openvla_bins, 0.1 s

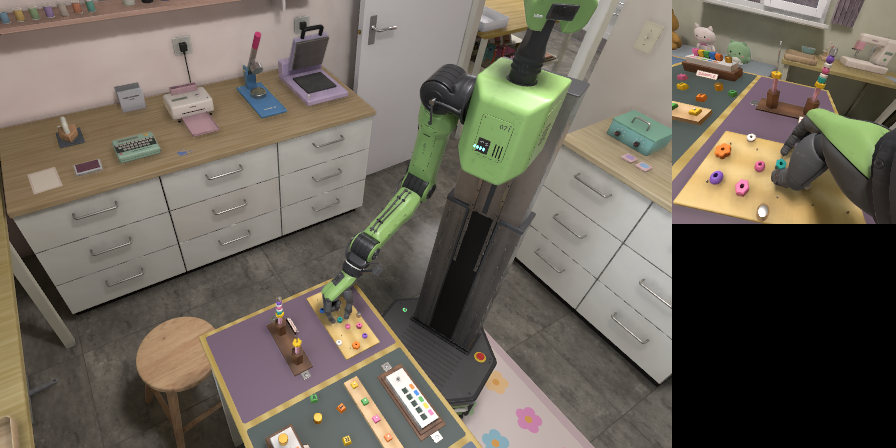R 11 273 1322, 10 91 41, -93 23 -30, 14, tips 15 27 125, 15 67 125, 6 43 74, -10 40 66. Base. Camera 1925, 5 -71 -70

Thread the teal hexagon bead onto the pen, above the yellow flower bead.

128 128 128 128 128 128 36 128 128 128 128 128 128 128 128 128 128 128 128 128 128 128
